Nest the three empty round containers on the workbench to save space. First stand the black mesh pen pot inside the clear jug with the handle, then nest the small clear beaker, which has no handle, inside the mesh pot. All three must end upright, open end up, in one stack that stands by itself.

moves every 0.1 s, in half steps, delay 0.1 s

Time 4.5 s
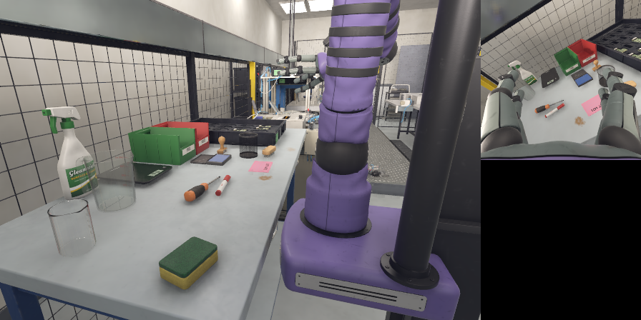C517 R542504470413525543550539577126t518426647i518574647m482574647r482426647e556453380

hold
R498500504501498498500t500506500i500494500m500494500r500506500
R495502511503496495500t500512500i500489500m500489500r500511500
R489506523505494489500t500511500i500489500m500489500r500511500
R483510536509490482500t500509499i500489499m500490499r500511499
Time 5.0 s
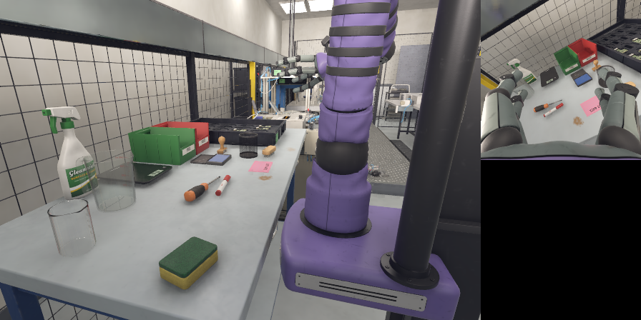C517 R541504471413526542549538578119t518432647i518568647m482568647r482432647e556452381

R478512547511486477500t500506500i500489500m500489500r500511500
R472514553510482474500t500505500i500489500m500489500r500511500
R472516555511482472500t500506500i500488500m500488500r500512500
R472518555513484473500t500507500i500489500m500489500r500511500
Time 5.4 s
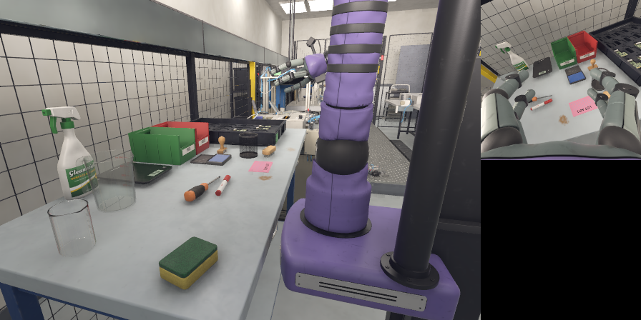C517 R536508482415540534545522587093t518443647i518552647m482553647r482448647e559451389

R472520555513482473500t500508500i500489500m500489500r500511500
R472522555514482471500t500508500i500488500m500488500r500512500
R472522555514484471500t500508500i500488500m500488500r500512500
R471522551513484473500t500509500i500488500m500488500r500512500
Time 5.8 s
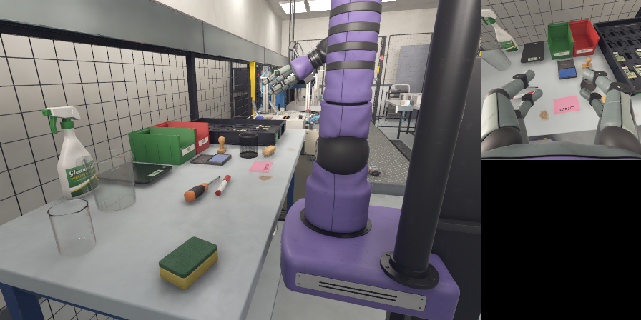C517 R530513494421555527535504594070t518453647i518539647m482539647r482461647e560451400

R473524552513482473500t500509500i500488500m500488500r500512500
R472526553514482471500t500511500i500488500m500488500r500512500
R471526551514484471500t500512500i500488500m500488500r500512500
R472528549513484473500t500512500i500494500m500494500r500506500
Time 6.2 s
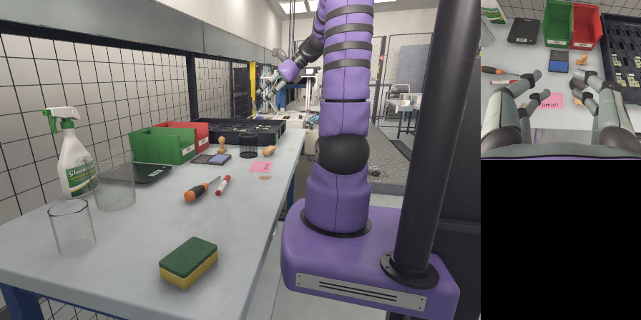C517 R524519506431568523520489597044t518465647i518525647m482525647r482475647e560452411

R472530549513482473500t500512500i500495500m500495500r500505500
R474530550514482471500t500504499i500497499m500497499r500503499
R472530549514484471500t500509497i500484494m500484494r500516494
R473532547513484473500t500503500i500499500m500499500r500501500
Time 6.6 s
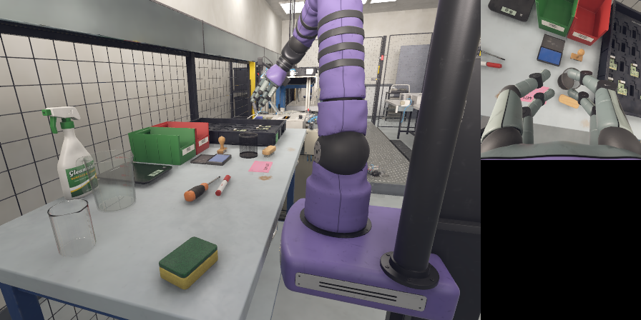C517 R518526517444580521503477597026t518477646i518518646m482518646r482482646e558454422

R473536547513482473500t500503501
R476536546514482471500t500501502
R477538544514484471500t500508497i500489496m500489496r500511496
R475540543514484471500t500502500i500501500m500501500r500499500
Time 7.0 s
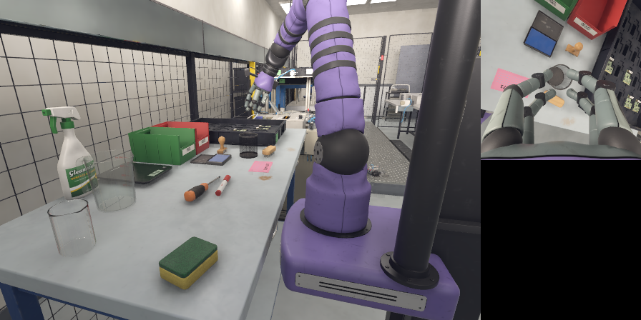C517 R513534527459588522484469594020t518481647i518517646m482517646r482483646e554458433

R478542542513482473500
R478544541513482473500t500497502
R481544535513484473500i500504501r500496501
R484542530512486475500
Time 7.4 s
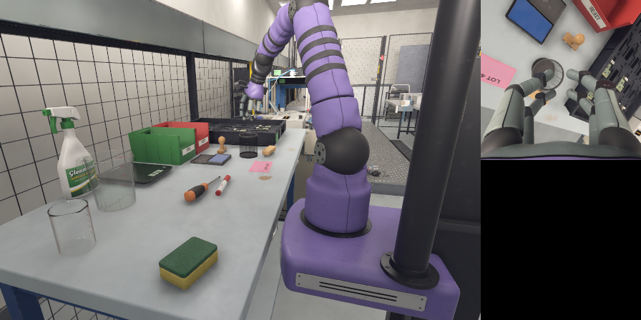C517 R509543536473593526467466588018t518483647i518516646m482517646r482484646e547463442

R490534522509488480500
R494522513506492487500
R497512505503496495500
hold
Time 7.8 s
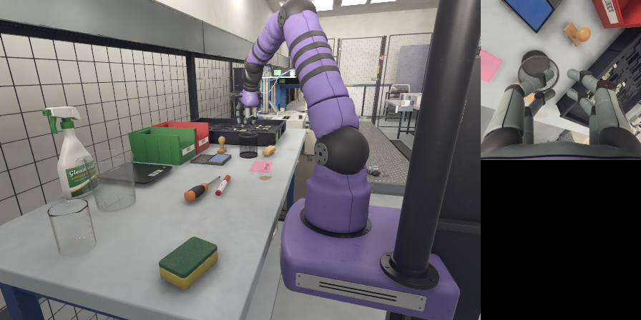C517 R506551541485594530454466582020t518482647i518518646m482518646r482482646e541467446

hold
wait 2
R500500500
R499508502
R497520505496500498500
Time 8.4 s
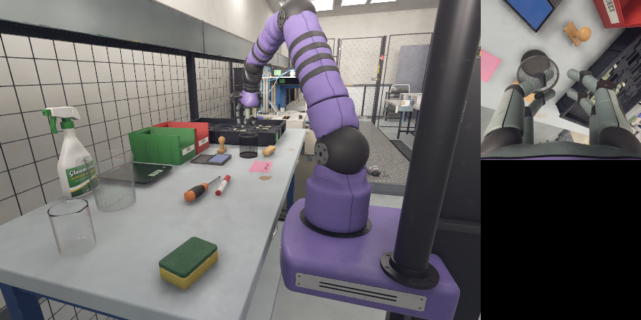C517 R506551541485594530453466582020t518482647i518518646m482518646r482482646e541467447

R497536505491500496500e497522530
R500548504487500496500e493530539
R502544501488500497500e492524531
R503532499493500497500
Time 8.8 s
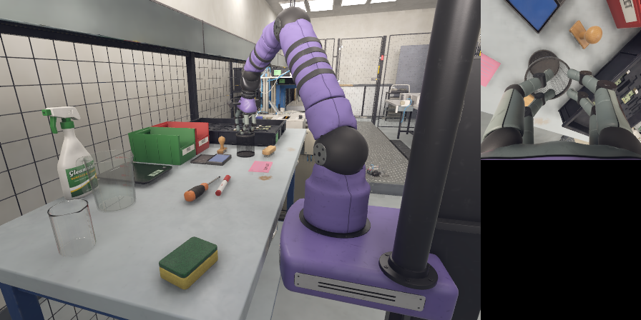C517 R505560542487596523452474584020t518482647i518518646m482518646r482483646e539472452

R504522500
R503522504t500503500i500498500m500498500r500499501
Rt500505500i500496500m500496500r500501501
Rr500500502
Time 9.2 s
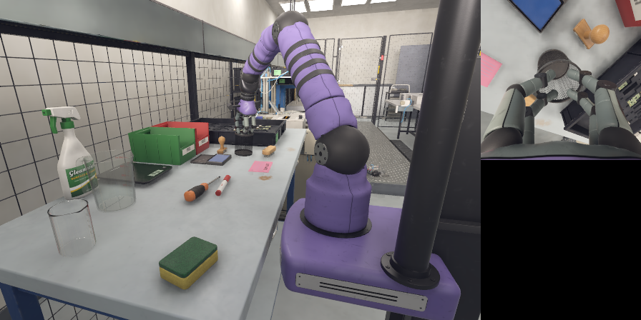C517 R506561542489597521452476585015t518486646i518517646m482517646r482488645e538474454

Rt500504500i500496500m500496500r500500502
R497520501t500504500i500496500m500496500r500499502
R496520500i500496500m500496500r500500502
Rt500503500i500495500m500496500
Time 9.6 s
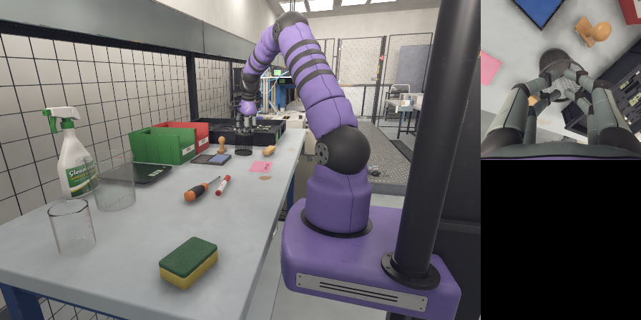C517 R506562542490597521452477585004t518492646i518512646m482512646r482493644e538474455

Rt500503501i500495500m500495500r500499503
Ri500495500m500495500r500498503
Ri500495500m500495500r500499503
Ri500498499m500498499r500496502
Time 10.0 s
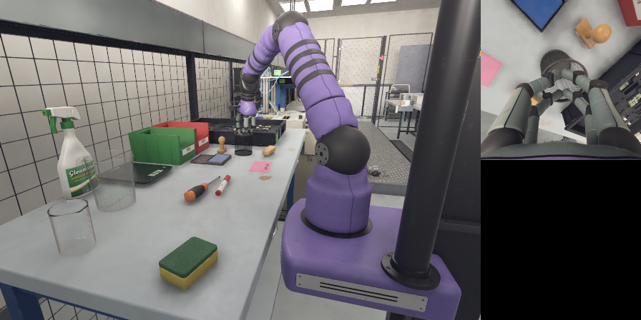C517 R506562542490597521452477585000t518494647i518508647m482509647r482496645e538474454

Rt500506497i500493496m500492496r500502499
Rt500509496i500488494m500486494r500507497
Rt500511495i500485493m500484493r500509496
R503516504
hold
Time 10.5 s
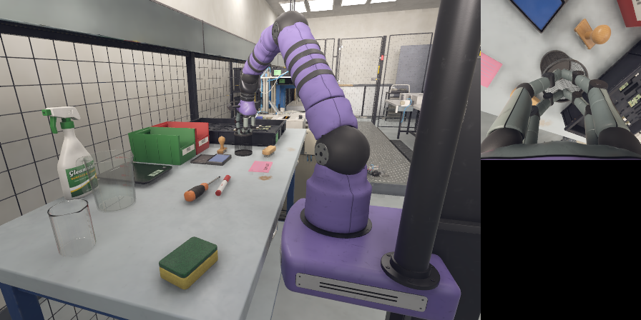C517 R506562542490597521452476584000t518496647i518507646m482508647r482498644e538474454

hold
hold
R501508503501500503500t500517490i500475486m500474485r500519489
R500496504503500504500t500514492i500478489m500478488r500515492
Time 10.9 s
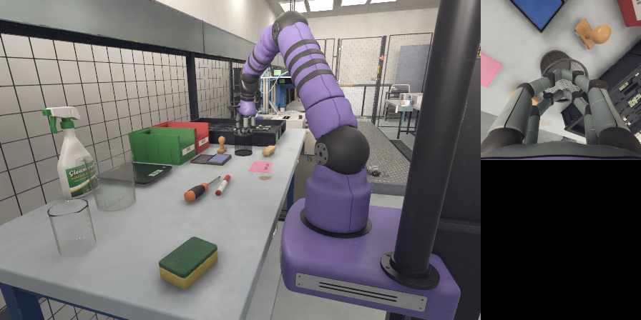C517 R506562542489597521452476585000t518496647i518507646m482508647r482498644e538474454

R498474508506500505500t500507495i500486493m500486492r500508495
R495454511510500507500t500493499i500502498m500501498r500494500
R484460519513498506500t500485500i500512500m500512500r500484502
R476480531511498505500t500485501i500514502m500513501r500484503
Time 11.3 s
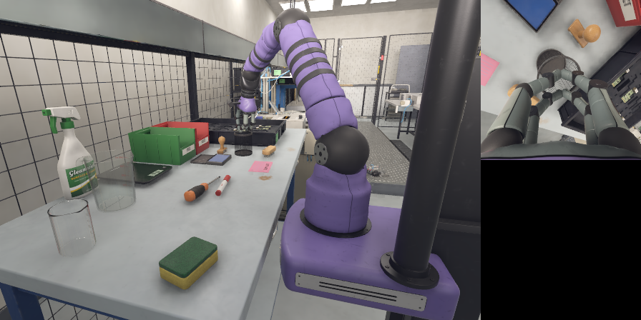C517 R505557543487596525453472584000t518494646i518506646m482508646r482496644e539472452

R481494526505500503500t500490501i500512502
R490498515504500502500i500505501m500504501r500495501
Rm500501500
Rt500501500
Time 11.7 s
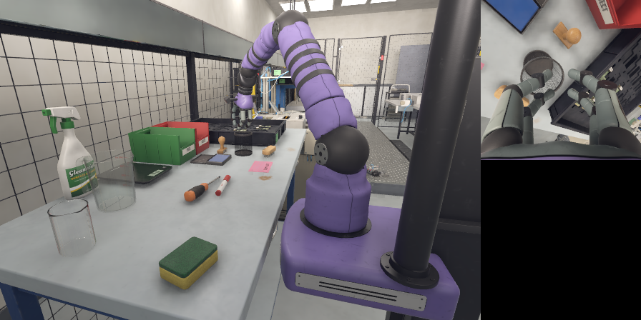C517 R501554548485594530453466582023t518480646i518520647m482519647r482481647e538473454

Ri500499500m500499500
R500500500r500501500
hold
R497506505498500499500t500501500i500499500m500499500
R496514509496500498500
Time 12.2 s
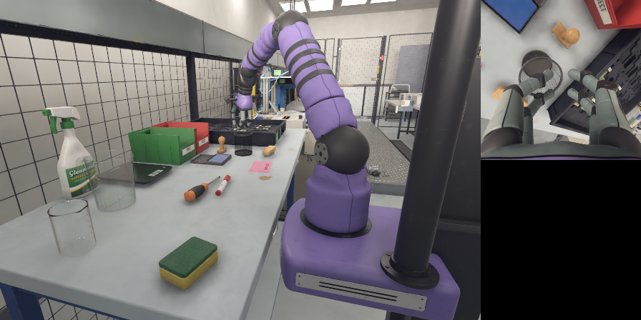C517 R501554549484594530453466581022t518481646i518519647m482519647r482481647e538473454

R496528509491500496500
R497536507486500493500
R497536505488500497500
R499528502494502499500
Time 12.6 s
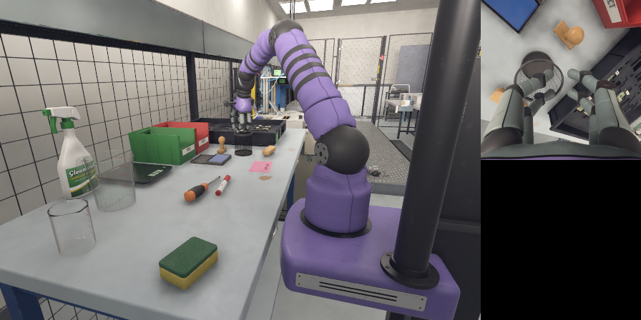C517 R501559550487596524452473583020t518482646i518518647m482518647r482482647e536479459

R501514498
R500508500
hold
R500500500
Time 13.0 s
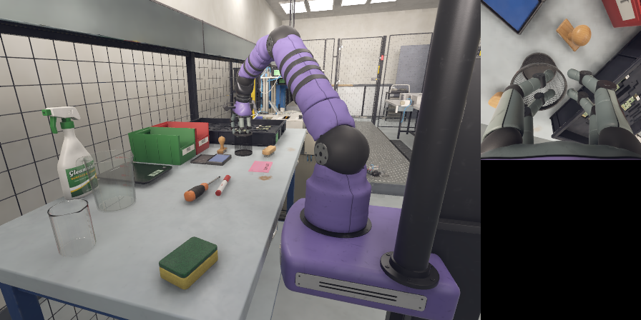C517 R500564551488597521453475585020t518482646i518518647m482518647r482482647e535481461

Rt500502500i500496500m500497500r500503500
Rt500504500i500494500m500494500r500505500
Rt500504500
Rt500504500i500494500m500494500r500505500
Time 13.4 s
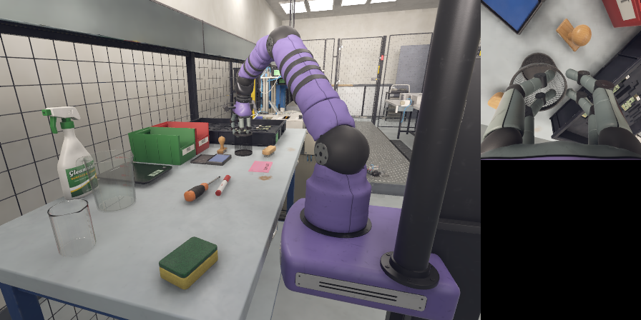C517 R500564551488597521453475585016t518484646i518515647m482516647r482484647e535481461

Rt500504500i500494500m500494500r500505500
Rt500504500i500494500m500494500r500505500
Rt500504500i500494499m500494499r500505500
Rt500501500i500498499m500497499r500501500
Rt500504498i500493496m500492496r500506497
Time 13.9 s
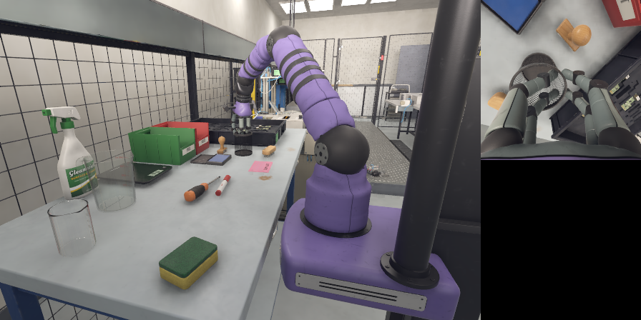C517 R500564551488597521453475585003t518489647i518508647m482509648r482489647e535481461

Rt500507496i500488494m500488494r500511494
Rt500509495i500486493m500485493r500514493
Rt500508496i500487494m500486494
hold
Ri500488495
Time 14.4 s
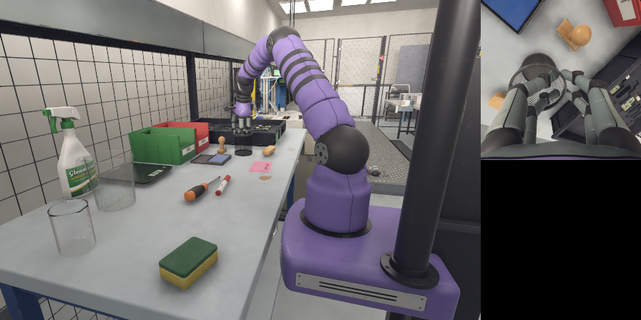C517 R500564551488597521453476585000t518490645i518507646m482508646r482490646e535481462

Rt501506498i500490496m500489495r500511495
Rt501505498i500491496r500510496
R500496500t501503499i500494497m500492497r500508497
R500490500500498500500i500494498m500493497r500507498
R500476500i500495498
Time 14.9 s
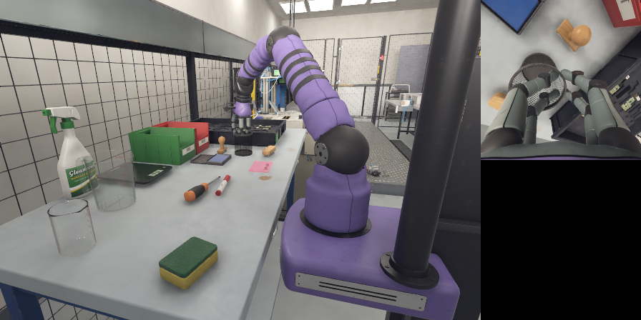C517 R500564551488597521453476585001t518490646i518507646m482508647r482490646e535481462

R499460497500496500500m500494497r500507497
R493438488500490500500
R485420475500486500500r500509496
R474416457500482500500t500505498i500495498m500494498
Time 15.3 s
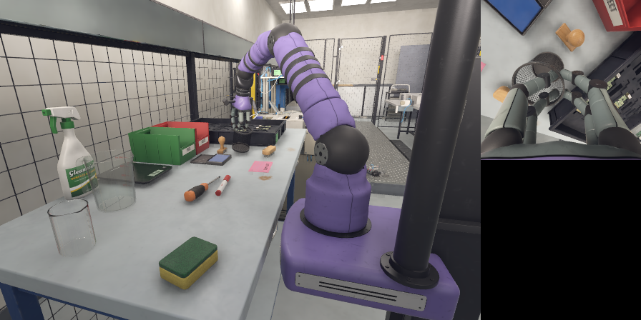C517 R500555550487597521449475582001t518489646i518506646m482507646r482489647e536479460

R461422442502480501500i500494498m500493498r500510496
R454432429501480503500
R452442424499482502500m500493497
R447452420500482500500
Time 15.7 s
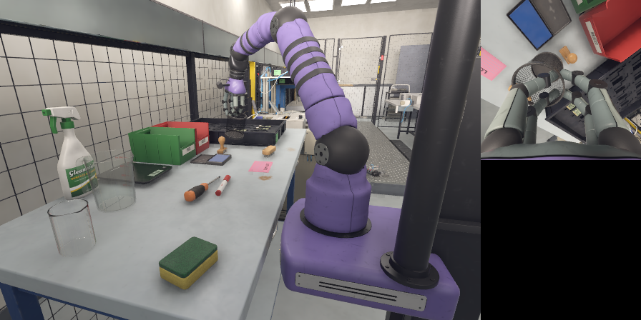C517 R492538538483597520438474574001t518490646i518506646m482508646r482490647e537470450

R445460416500480500500
R444464413499480502500
R444470413499480502500
R442474413500480500500
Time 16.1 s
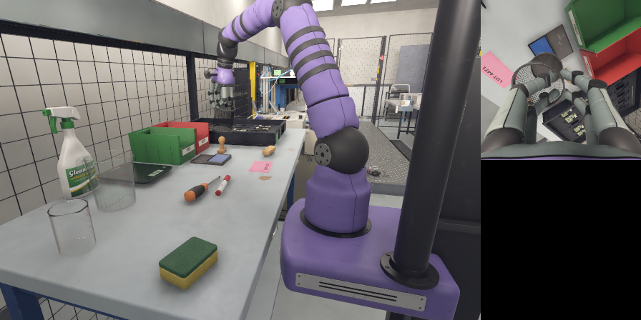C517 R479529519480596517428473564001t518490646i518506646m482508646r482490647e536463438

R442476413500480500500
R442478413499482502500
R442482413499482502500
R441484410500480500500
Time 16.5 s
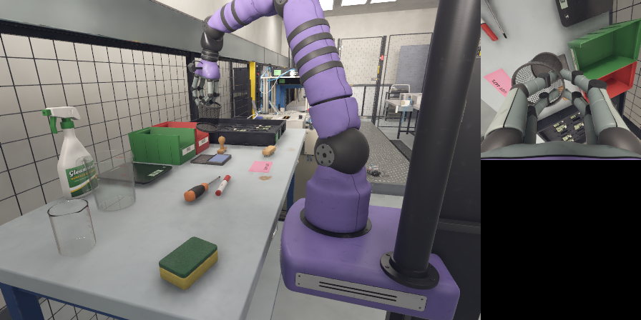C517 R468525502477596515420473554001t518490646i518506646m482508646r482490647e536459428

R443486411500480500500
R442486413499480502500
R442488413499480502500
R441490410499480502500
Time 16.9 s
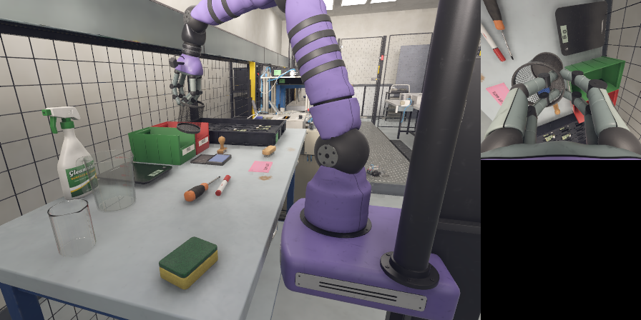C517 R453521480474596511413472540001t518490646i518506646m482508646r482490647e535457422

R441492410501482503500
R441492410501482503500
R441494410500480500500i499495498m499494498
R441496410500480500500
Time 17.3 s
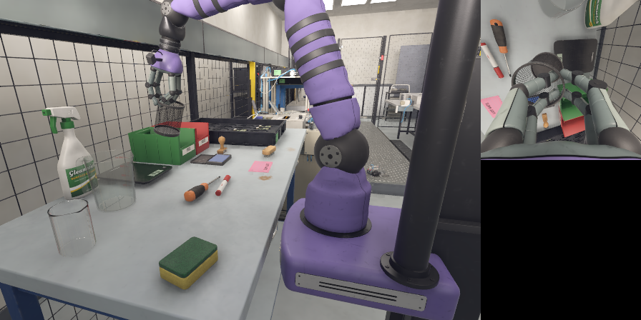C517 R442519463472596508409471529001t518490646i518506646m482508646r482490647e532457417

R440496412499480502500
R441496410499480502500
R442496413501482503500e466514497
R447498421501484503500
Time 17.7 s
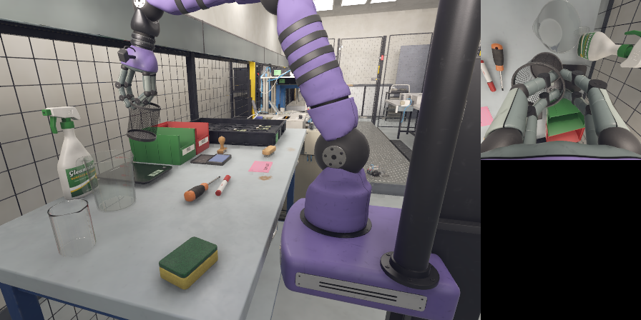C517 R427519440470595503405470513001t518490646i518506646m482508646r482490647e525459415

R456498435499486502500
R471498453500490500500
R485498475500494500500
R495498491
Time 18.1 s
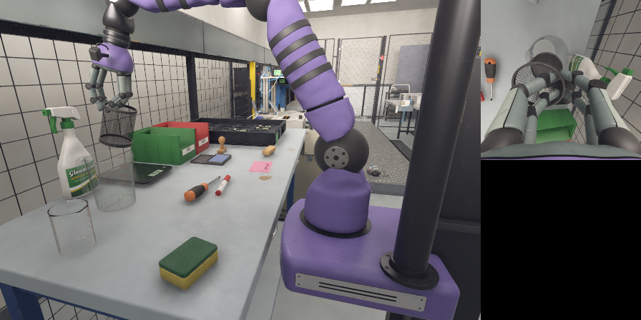C517 R417518426470595501405470503001t518490646i518506646m482508646r482490647e519462415

hold
Ri499495498m499494497r499510495
hold
R500498500
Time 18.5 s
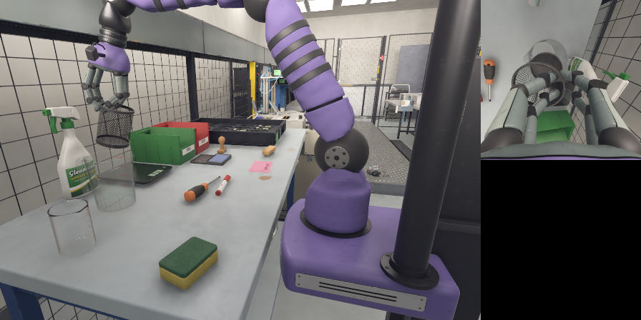C517 R416518424469595500405469502001t518490646i518506646m482508646r482490646e518462414

R495498497
R489502495
R483514494
R480528495t501506497i499495498m499493498r499509496
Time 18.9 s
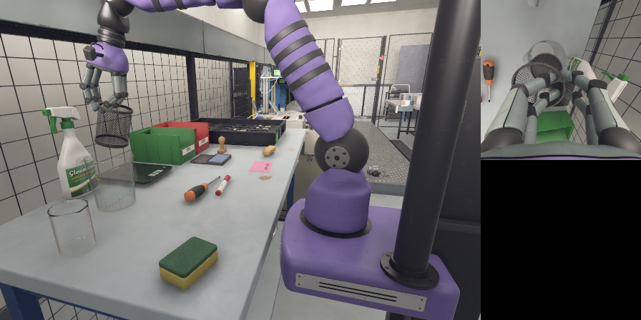C517 R415519424469595500405469502001t518490646i518506646m482508646r482491646e517463414

R484548497499500497500
R489564499
R491570500
R494568499
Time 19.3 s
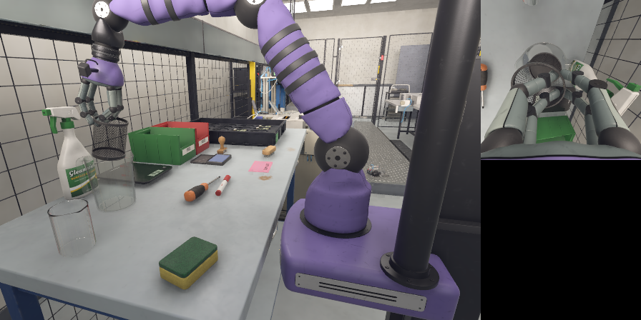C517 R411529423471596500404471502001t518490646i518507646m482508647r482491646e513466416

R494568499
R494568499
R496562500
R500554500501500503500
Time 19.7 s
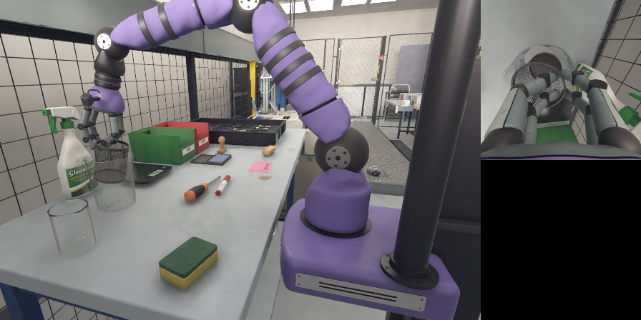C517 R410544423470596500404471502001t518490646i518507646m482508647r482491646e509468417

R502544501502500505500
R500534500501500507500
R500528500499500506500
R502522501500500504500
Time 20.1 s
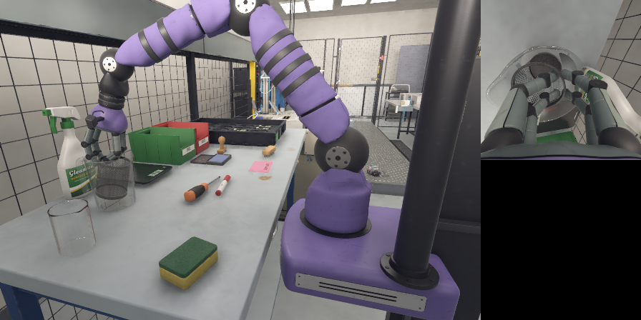C517 R409555423467594500406467501001t518490646i518507646m482508647r482491646e508469417

R500516500500500504500
R501512498
R500508500
Rt501505498i499494498m499493497r499509496
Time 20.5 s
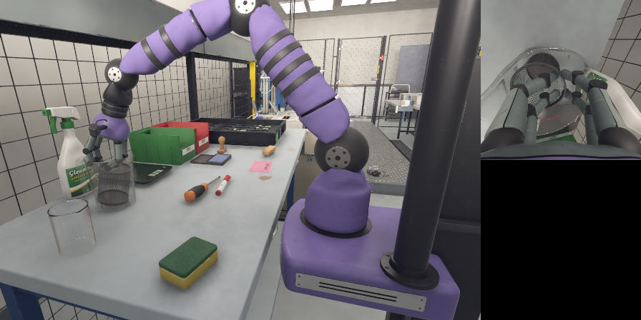C517 R409559423465593500407465502001t518490646i518507646m482508647r482491646e508469418

R500500500i499494498m499493497r499509496
Ri499494497m499493497r499509496
Ri499494497m499493497r499509496
Ri499494497m499493497r499509496
Rt500503499i499495498m499494498r499507497
Rt500501499i500498499m500498499r500502499
Rt500499500i500501500m500501500r500499500
Rt500499500m500501500r500499500
Rt500498500i500502500m500502500r500498500
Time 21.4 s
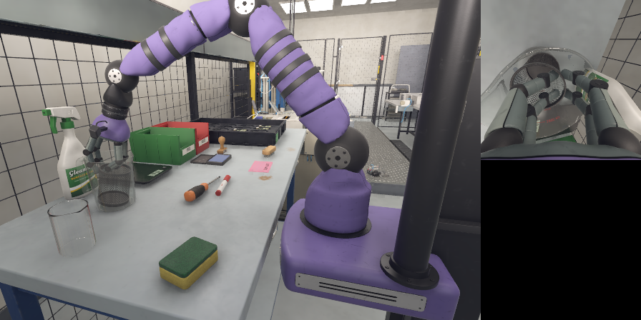C517 R409560423465594500407465502002t518489646i518508646m482509647r482490646e508469418

R500500500m500502500
hold
Ri500501500m500502500
Rt500501500m500502500
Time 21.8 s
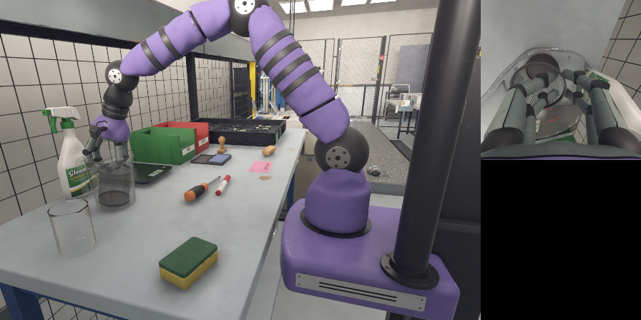C517 R409560423465594500407465502006t518488646i518510646m482510646r482488646e508469418

R500496500
R502490501m500502500
R504476500
R507462499502500501500t500498500i500502500m500504501r500498500
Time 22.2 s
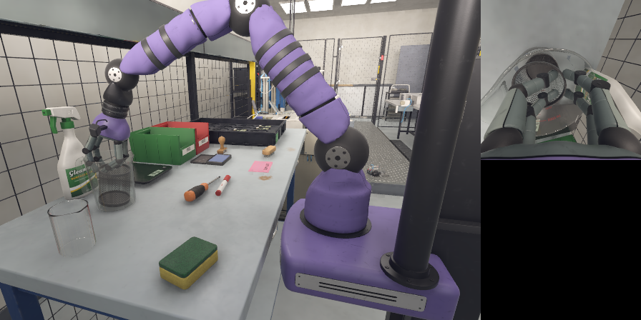C517 R409559423465593500407465502006t518488646i518510647m482511646r482488646e508469418

R507448499506502501500t500495500i500507500m500507500r500495500
R505440498513504500500t500495501i500507500m500506500r500495500
R508446497521508499500t500496501i500506500
R509456495525510499500m500501500
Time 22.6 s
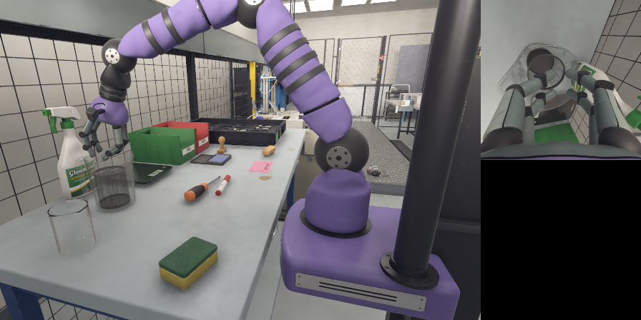C517 R411547423464593508407464501016t518484646i518516647m482518647r482484646e512465414

R506470496520508501500r500499500
R504482500513504502500
R504492502
R502496501503502499500
